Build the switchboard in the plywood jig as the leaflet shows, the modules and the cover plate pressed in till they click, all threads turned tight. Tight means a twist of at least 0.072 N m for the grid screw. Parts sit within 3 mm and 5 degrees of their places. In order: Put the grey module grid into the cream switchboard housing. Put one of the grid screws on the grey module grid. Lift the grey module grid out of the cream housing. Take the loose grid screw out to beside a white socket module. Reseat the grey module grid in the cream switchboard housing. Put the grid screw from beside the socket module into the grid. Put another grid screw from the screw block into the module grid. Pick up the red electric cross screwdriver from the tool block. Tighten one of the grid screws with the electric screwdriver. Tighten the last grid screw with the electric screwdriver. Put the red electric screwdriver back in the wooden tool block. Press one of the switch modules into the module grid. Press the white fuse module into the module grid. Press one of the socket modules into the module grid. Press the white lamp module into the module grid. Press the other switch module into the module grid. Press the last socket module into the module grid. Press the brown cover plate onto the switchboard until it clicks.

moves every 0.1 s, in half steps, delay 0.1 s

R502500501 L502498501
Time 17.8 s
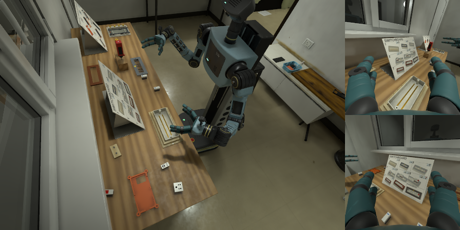C555 R477661495449507414414502551112t519434631i519566631m481566631r481434631e562707534 L521668363412507547546488588112t519566631i519434631m481434631r481566631e611704386

E498508
E495523
E492535
E492531
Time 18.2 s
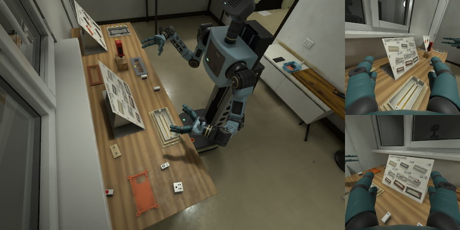C555 R477661495449507414414502551112t519434631i519566631m481566631r481434631e562707534 L521668363412507547546488588112t519566631i519434631m481434631r481566631e611704386

hold
hold
hold
hold
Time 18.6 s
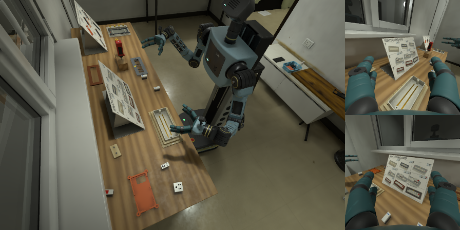C555 R477661495449507414414502551112t519434631i519566631m481566631r481434631e562707534 L521668363412507547546488588112t519566631i519434631m481434631r481566631e611704386

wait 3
B503496498
B510487492
B518476486
B525467480
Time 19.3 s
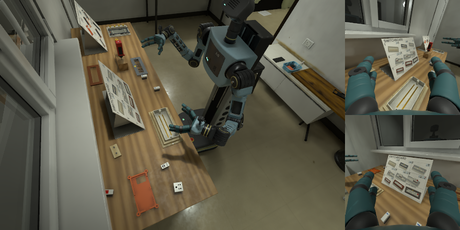C555 R476661497448507415415502552112t519434631i519566631m481566631r481434631e560707536 L518668364413507548547488587112t519566631i519434631m481434631r481566631e608704387

B531459476
L497500503 B534454473
B535452472
B534453472
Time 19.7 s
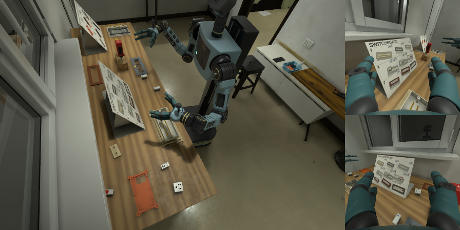C555 R460662520442507419418502558112t519434631i519566631m481566631r481434631e548707552 L493668384416507554553488584112t519566631i519434631m481434631r481566631e585704400

B531458475
B525466479
R507496497 B518475485
B511486492
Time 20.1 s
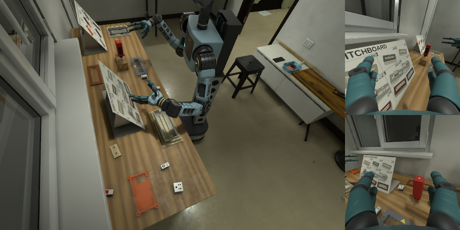C555 R445662545436507423423503564112t519434631i519566631m481566631r481434631e536707570 L468668408421508560559488580112t519566631i519434631m481434631r481566631e562704415

hold
hold
hold
hold
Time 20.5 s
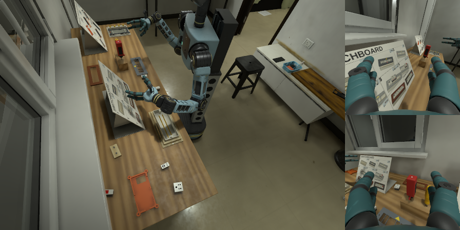C555 R444661549435507424424502565112t519434631i519566631m481566631r481434631e534707573 L464668411421507561561488579112t519566631i519434631m481434631r481566631e557704418

hold
hold
hold
hold
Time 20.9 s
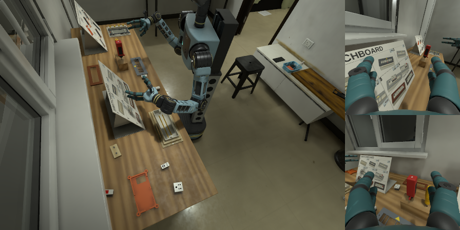C555 R443662549435507424424502565112t519434631i519566631m481566631r481434631e534707573 L464668411421507561561488579112t519566631i519434631m481434631r481566631e557704418

R508510503504490501500t500503501i500495502m500495502r500505502
R516524504508480501500t500516504i500475505m500475505r500525505
R524540505512470500500t500506502i500491503m500491503r500509503
R530552504514462500500t500519503i500470503m500470503r500530503
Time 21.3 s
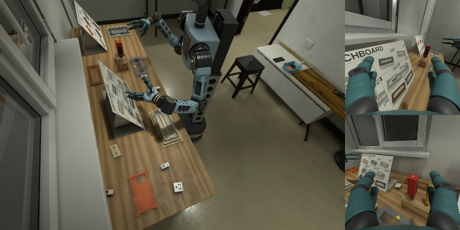C555 R444663549439508421421501562106t519438632i519560633m481560633r481440633e534707574 L464668411421507561561488579112t519566631i519434631m481434631r481566631e557704418

R532562500518456500500t500500499i500500499m500500499r500500499
R533570496520454501500t500514501i500478500m500478500r500522500
R527576494522454499500t500488496i500519495m500519495r500481495
R522580489525454497500
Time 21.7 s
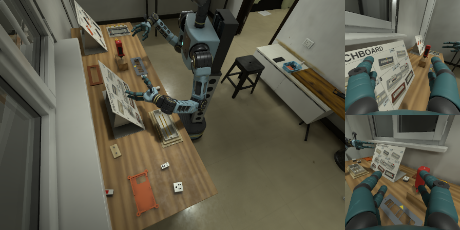C555 R449673549458516411409496542078t519449634i519544636m481544636r481456636e534706580 L464668411421507561561488579112t519566631i519434631m481434631r481566631e557704418

R514580486527456498500
R506578483527458498500i500511497m500511497r500489497
R499574480529458498500e455474546
R491570477531458498500t500499500e447468549
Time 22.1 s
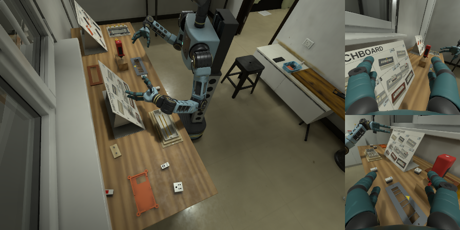C555 R452686547481529406402493517105t519439631i519560632m481560632r481440632e530703586 L464668411421507561561488579112t519566631i519434631m481434631r481566631e557704418

R485566474531458498500e435464546
R482562469529460498500e428458543
R478560465529460498500e420460526
R477560461529460498500e416460513
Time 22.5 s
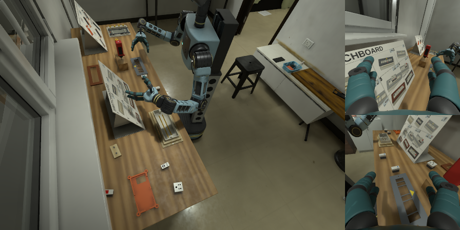C555 R451698542505544410401493491107t519438631i519561631m481561631r481439631e521698593 L464668411421507561561488579112t519566631i519434631m481434631r481566631e557704418

R479566459529460498500e417462499
R484574457526462499500e425472484
R490576468520474501500
R496570481512486502500
